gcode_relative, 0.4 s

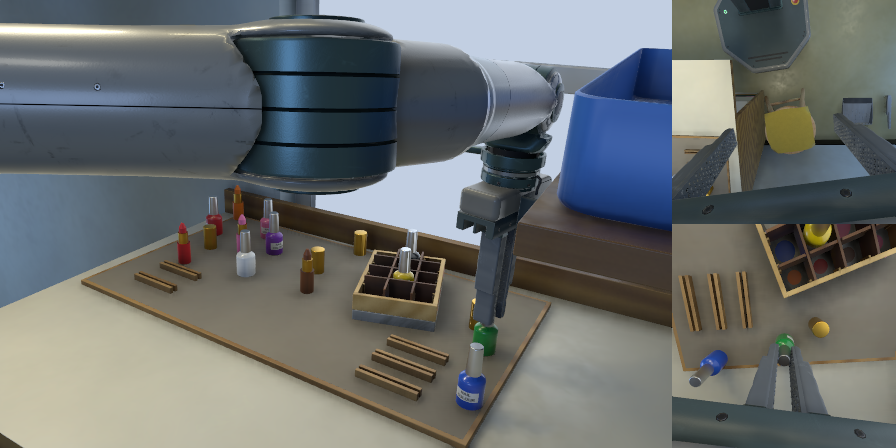R 542 -742 69, 0 0 -100, 93 -37 0, 15. L 355 72 325, 0 0 -100, 0 100 0, 128. Base. Camera -109 -792 419, 87 34 -36, 38 -92 3

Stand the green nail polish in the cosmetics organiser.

T1 G91 G1 X3.0 Y5.2 Z24.4 A0.0 B0.0 C0.0 S0.0
